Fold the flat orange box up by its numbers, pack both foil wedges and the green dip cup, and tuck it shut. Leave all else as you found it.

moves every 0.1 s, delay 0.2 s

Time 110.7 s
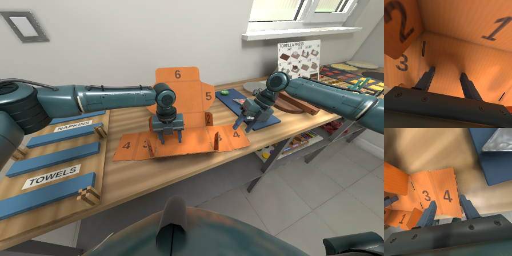C542 R551596351462592495592538512056e614544292 L477603340499600500599501512060e415534301

R489501500500500504500
R490492500500500504500
R490485500499500504500
R488483499
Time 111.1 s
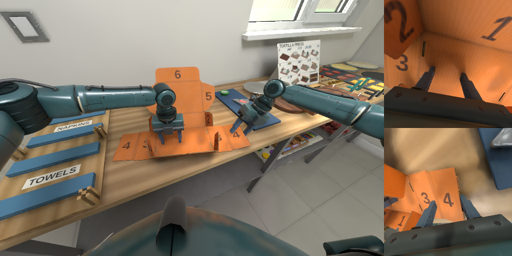C542 R548597351458590495590543511057e613546292 L477603340499600500599501512060e414534301

R489485500500499501471e497492504
R490488500
R490492500500500500460
R491498500500500499460
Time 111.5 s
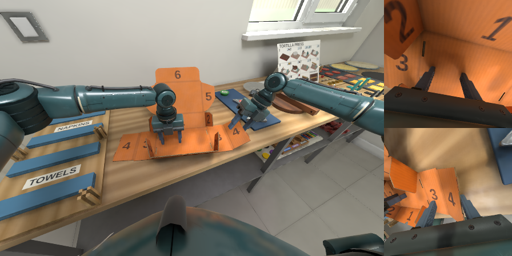C542 R544591351456590495589544512057e613544293 L477604340499600501599501512060e415534301

R492501500500500499460
R494504500500500498461
R495506501
hold
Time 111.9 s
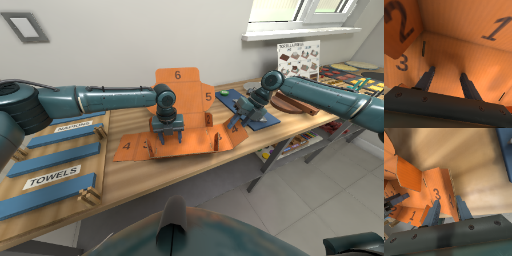C542 R542591350458591495590543511029e611543294 L477604340499600500599501512060e415534301

hold
R499501501
hold
hold
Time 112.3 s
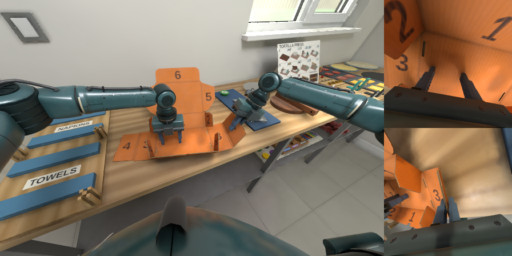C542 R541591350458591495590542512006e611544295 L477604340499600500599501512060e415534301

hold
hold
R501501501
hold
hold
R501501501500500499497
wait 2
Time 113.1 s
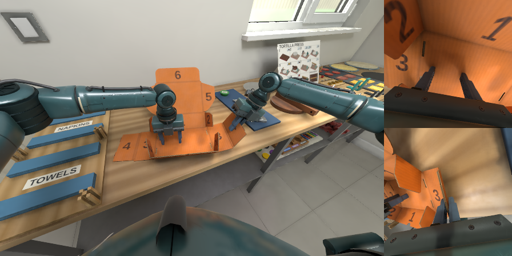C542 R541591350458590495590543512007e611544295 L477604340499600500599501512060e415534301

hold
hold
hold
R501499501500499497500
R495488501501499492500
